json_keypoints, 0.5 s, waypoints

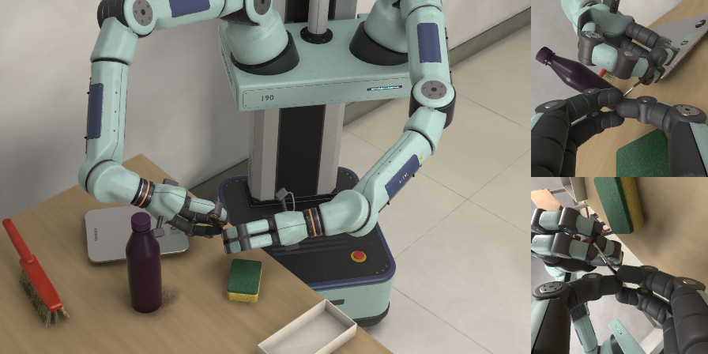R 610 -362 91, 11 87 -48, -52 -36 -77, 0, tips 0 -8 158, 15 6 159, -15 6 160. L 669 -369 92, -7 -97 -23, -68 21 -70, 0, tips 0 8 157, 15 -5 159, -15 -5 159. Camera 1993 -596 1390, -75 18 -64, 20 98 4
{"right": {"points": [597.3, -466.3, 148.6, 615.4, -358.5, 98.3, 604.9, -365.8, 82.9], "thumb": [0.0, -7.7, 157.7], "index": [15.2, 6.2, 159.2], "middle": [-15.2, 5.6, 159.5]}, "left": {"points": [677.1, -252.6, 119.0, 661.9, -367.0, 84.7, 675.5, -371.3, 98.8], "thumb": [0.0, 7.6, 157.4], "index": [15.2, -4.8, 159.2], "middle": [-15.2, -4.7, 159.0]}}

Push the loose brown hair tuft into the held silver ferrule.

{"right": {"points": [600.4, -467.6, 146.8, 618.5, -359.7, 96.6, 608.4, -367.1, 81.0], "thumb": [0.0, -6.2, 156.5], "index": [15.2, 4.6, 158.5], "middle": [-15.2, 4.1, 158.3]}, "left": {"points": [677.0, -252.6, 119.1, 661.8, -367.1, 84.9, 675.4, -371.3, 98.9], "thumb": [0.0, 4.1, 154.9], "index": [15.2, -1.9, 158.0], "middle": [-15.2, -1.7, 157.1]}}
